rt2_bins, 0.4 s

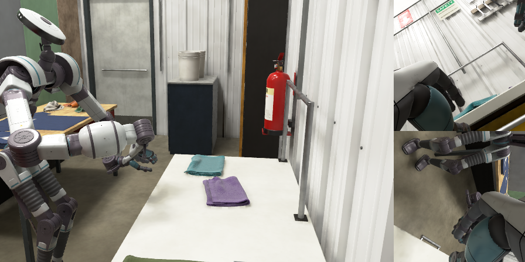R 690 -195 937, 39 68 -62, -92 31 -24, 25, tips 22 36 153, 30 81 154, 6 81 155. L 615 83 798, 91 -7 -40, -40 3 -91, 32, tips 21 -32 153, 30 -84 155, 6 -85 154. Base. Camera 1114 -1736 1502, -13 96 -26, 99 13 0

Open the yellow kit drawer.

0 128 128 128 128 128 128 202 128 128 128 128 128 128 128 128 128 132 111 109 127 105 128 186 128 128 128 128 128 128 128 128 128 128 128 128
